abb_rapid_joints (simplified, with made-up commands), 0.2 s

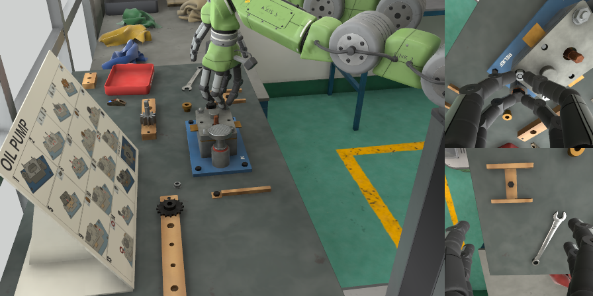R joints 33 -13 90 35 122 145 89, 444 -432 111, 0 0 -100, 100 1 0, 126, tips 18 -74 147, 18 74 146, -18 74 147, -18 -75 147. L joints -43 13 70 21 43 -122 -52, 471 -175 94, 6 -7 -100, 74 67 0, 8, tips 19 12 146, 18 -11 147, -18 -11 146, -18 11 147. Torso joints 827. Base. Camera 584 834 606, -10 -84 -54, -99 12 -2
T_ROB_R: MoveAbsJ [32.7,-13.1,89.9,34.7,121.9,145.3,88.7], v10, fine, tool0;
T_ROB_R: g_MoveTo 126.1;
T_ROB_R: Set_thumb [18.4,-74.1,146.8];
T_ROB_R: Set_index [18.4,73.9,146.5];
T_ROB_R: Set_middle [-18.4,73.6,146.6];
T_ROB_R: Set_ring [-18.4,-74.5,146.8];
T_ROB_L: MoveAbsJ [-43.4,13.0,70.3,21.0,42.9,-122.4,-52.0], v10, fine, tool0;
T_ROB_L: g_MoveTo 7.7;
T_ROB_L: Set_thumb [18.6,12.4,146.5];
T_ROB_L: Set_index [18.4,-11.3,146.6];
T_ROB_L: Set_middle [-18.4,-11.4,146.3];
T_ROB_L: Set_ring [-18.4,11.2,146.6];
Set_torso [826.8];
Set_base [0.0,0.0,0.0];

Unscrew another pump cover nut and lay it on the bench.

T_ROB_R: MoveAbsJ [32.7,-13.0,89.8,34.7,121.9,145.3,88.7], v10, fine, tool0;
T_ROB_R: Set_thumb [18.4,-74.3,146.0];
T_ROB_R: Set_index [18.4,73.5,146.7];
T_ROB_R: Set_middle [-18.4,74.5,146.9];
T_ROB_R: Set_ring [-18.4,-74.4,146.9];
T_ROB_L: MoveAbsJ [-42.9,13.4,67.4,24.8,47.8,-125.6,-79.9], v80, fine, tool0;
T_ROB_L: g_MoveTo 11.2;
T_ROB_L: Set_thumb [18.6,14.6,146.6];
T_ROB_L: Set_index [18.4,-11.7,147.0];
T_ROB_L: Set_middle [-18.4,-12.2,146.4];
T_ROB_L: Set_ring [-18.4,12.2,146.9];
Set_base [0.1,0.1,0.0];
